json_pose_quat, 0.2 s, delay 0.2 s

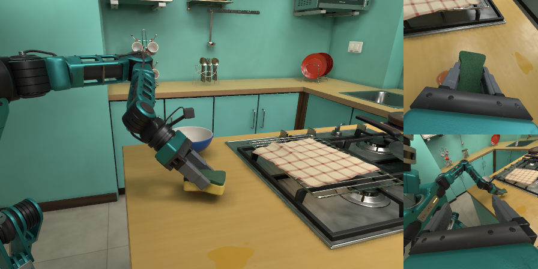R 380 -75 1280, -29 90 -32, 96 28 -8, 94. L 482 344 951, 72 23 -66, 31 -95 1, 48. Camera 742 -168 1272, -44 83 -35, 88 47 2
{"right": {"position": [0.380, -0.075, 1.280], "rotation": [0.486, -0.504, -0.635, -0.326], "gripper": 0.094}, "left": {"position": [0.482, 0.344, 0.951], "rotation": [0.062, -0.899, -0.142, -0.410], "gripper": 0.048}}

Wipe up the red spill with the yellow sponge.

{"left": {"position": [0.468, 0.356, 0.948], "rotation": [0.117, -0.871, -0.265, -0.398], "gripper": 0.045}}
